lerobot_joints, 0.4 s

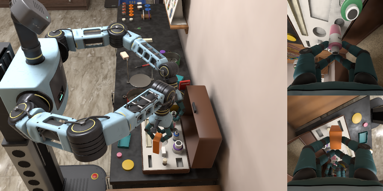R joints 113 38 -112 92 108 -83 -109, 511 -174 203, 0 0 -100, -92 38 0, 20, tips 19 -17 130, 19 19 130, -19 6 127, -19 -6 127. L joints 93 16 -105 65 -65 53 56, 594 -24 131, 12 -48 -87, 96 27 -1, 25, tips 18 21 131, 19 -20 130, -19 -6 126, -19 6 126. Torso joints 710. Base. Camera 421 -831 1013, 3 74 -68, 100 -4 0
{"right_j1.pos": 113.0, "right_j2.pos": 38.2, "right_j3.pos": -111.5, "right_j4.pos": 91.7, "right_j5.pos": 107.7, "right_j6.pos": -82.7, "right_j7.pos": -108.7, "right_grip.pos": 18, "right_thumb_x.pos": 18.6, "right_thumb_y.pos": -16.9, "right_thumb_z.pos": 130.4, "right_index_x.pos": 18.6, "right_index_y.pos": 19.3, "right_index_z.pos": 130.2, "right_middle_x.pos": -18.6, "right_middle_y.pos": 5.5, "right_middle_z.pos": 126.8, "right_ring_x.pos": -18.6, "right_ring_y.pos": -5.9, "right_ring_z.pos": 126.7, "left_j1.pos": 92.9, "left_j2.pos": 16.0, "left_j3.pos": -104.7, "left_j4.pos": 65.0, "left_j5.pos": -64.5, "left_j6.pos": 52.8, "left_j7.pos": 56.2, "left_grip.pos": 22, "left_thumb_x.pos": 18.5, "left_thumb_y.pos": 20.8, "left_thumb_z.pos": 130.6, "left_index_x.pos": 18.6, "left_index_y.pos": -20.4, "left_index_z.pos": 130.3, "left_middle_x.pos": -18.6, "left_middle_y.pos": -5.6, "left_middle_z.pos": 126.2, "left_ring_x.pos": -18.6, "left_ring_y.pos": 6.0, "left_ring_z.pos": 126.3, "t1.pos": 709.8, "forward.pos": 0.0, "left.pos": 0.0, "turn_left.pos": 0.0}

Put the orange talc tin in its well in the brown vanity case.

{"right_j1.pos": 113.1, "right_j2.pos": 38.3, "right_j3.pos": -111.5, "right_j4.pos": 91.7, "right_j5.pos": 107.7, "right_j6.pos": -82.8, "right_j7.pos": -108.7, "right_grip.pos": 5, "right_thumb_x.pos": 18.6, "right_thumb_y.pos": -2.1, "right_thumb_z.pos": 124.9, "right_index_x.pos": 18.6, "right_index_y.pos": -4.6, "right_index_z.pos": 120.2, "right_middle_x.pos": -18.6, "right_middle_y.pos": -4.3, "right_middle_z.pos": 122.0, "right_ring_x.pos": -18.6, "right_ring_y.pos": 3.8, "right_ring_z.pos": 121.9, "left_j1.pos": 89.4, "left_j2.pos": 13.1, "left_j3.pos": -104.4, "left_j4.pos": 58.2, "left_j5.pos": -64.3, "left_j6.pos": 52.2, "left_j7.pos": 52.2, "left_grip.pos": 9, "left_thumb_x.pos": 18.5, "left_thumb_y.pos": 6.2, "left_thumb_z.pos": 126.0, "left_index_x.pos": 18.6, "left_index_y.pos": 4.0, "left_index_z.pos": 119.6, "left_middle_x.pos": -18.6, "left_middle_y.pos": 1.1, "left_middle_z.pos": 122.0, "left_ring_x.pos": -18.6, "left_ring_y.pos": -2.0, "left_ring_z.pos": 122.3, "t1.pos": 709.9, "forward.pos": 0.0, "left.pos": 0.2, "turn_left.pos": 0.0}
